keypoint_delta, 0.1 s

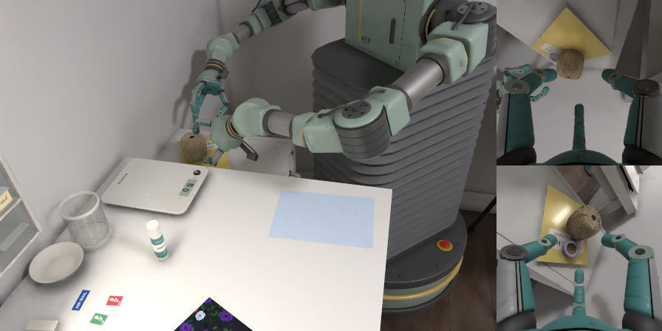R -208 722 1200, -24 54 -81, -96 -25 12, 77, tips 0 -47 147, 40 23 147, -40 23 147. L -171 695 1005, -56 63 53, -18 54 -83, 77, tips 0 47 146, 40 -23 147, -40 -23 147. Camera 811, -6 61 79, 100 9 0

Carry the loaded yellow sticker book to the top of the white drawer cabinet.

R500494500504500500495498501t500499500i500500500m500499499 L500492499t500500500i501500500m500500500
